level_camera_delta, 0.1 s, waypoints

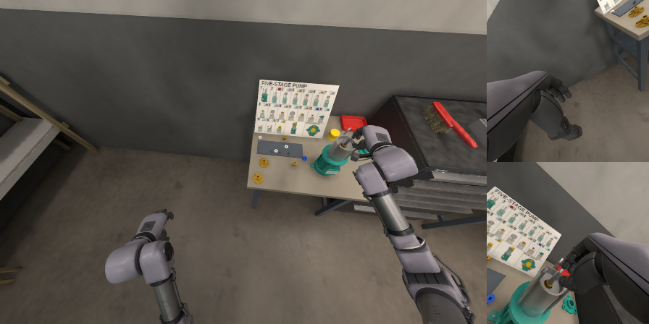R 440 515 384, 12 90 43, 21 -44 87, 13, tips 15 33 124, 22 61 126, 5 61 125, -11 40 66, -27 38 59. L -286 659 82, -5 100 -2, 12 -1 -99, 59, tips 15 -10 125, 24 -84 126, 5 -84 125, -14 -85 122, -36 -84 109. Base. Camera 1574, 0 87 49, 100 0 0

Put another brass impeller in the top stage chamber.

R500501500500500501535t500467502i503534502m500482468r500500500l500500500 L500500501501500501501t500500500i500500500m500500500r500500500l500500500 B500500500
